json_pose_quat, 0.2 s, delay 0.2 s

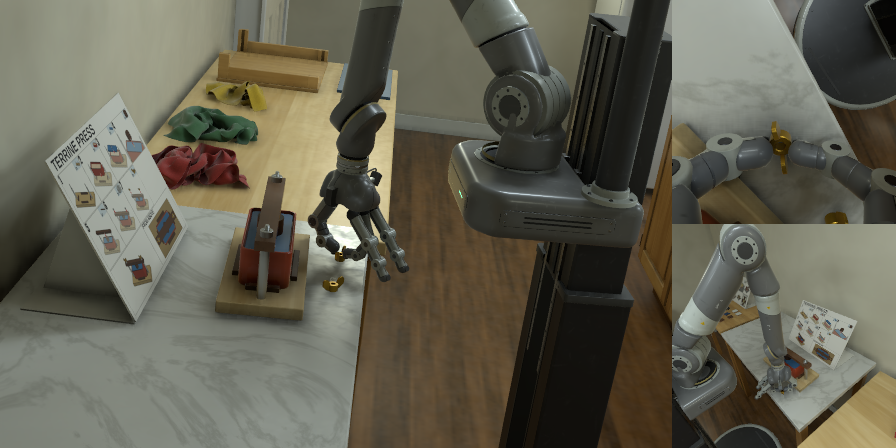R 336 -121 858, 0 0 -100, -77 64 0, 12, tips 0 -21 158, 30 122 159, 0 14 159, -30 122 159. Base. Camera 499 1676 1654, -7 -92 -38, -99 4 11
{"arm": {"position": [0.336, -0.121, 0.858], "rotation": [0.000, -0.422, 0.907, -0.001], "gripper": 0.012, "thumb": [0.000, -0.021, 0.158], "index": [0.030, 0.122, 0.159], "middle": [0.000, 0.014, 0.159], "ring": [-0.030, 0.122, 0.159]}, "base": [0.000, 0.000, 0.000]}

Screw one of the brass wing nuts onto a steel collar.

{"arm": {"position": [0.349, -0.125, 0.921], "rotation": [0.000, -0.302, 0.953, -0.003], "gripper": 0.000, "thumb": [0.000, -0.016, 0.156], "index": [0.030, 0.110, 0.169], "middle": [0.000, 0.008, 0.157], "ring": [-0.030, 0.109, 0.169]}}
